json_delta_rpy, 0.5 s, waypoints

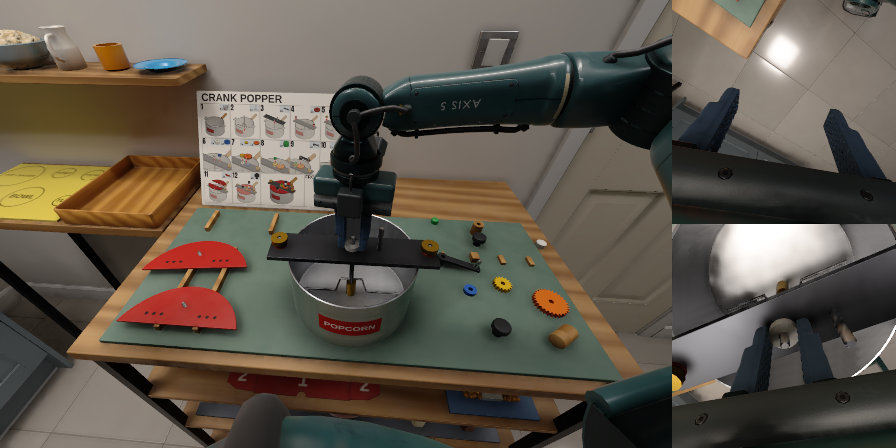R 426 -121 995, -6 1 -100, -45 -89 2, 24. L 364 360 1032, 0 -1 -100, -100 -8 0, 78. Base. Head -13 41. Camera 111 -19 1313, 74 -17 -65, -23 -97 0

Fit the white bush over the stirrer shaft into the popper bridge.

{"right": {"position": {"x": 0.0, "y": 0.0, "z": -3.0}, "grip": 0.35}, "left": {"position": {"x": 0.6, "y": -0.2, "z": -0.5}}, "base": {"forward": 0.2, "left": 0.0, "turn_left": 0.0}, "head": {"pan": 0.1, "tilt": 0.0}}
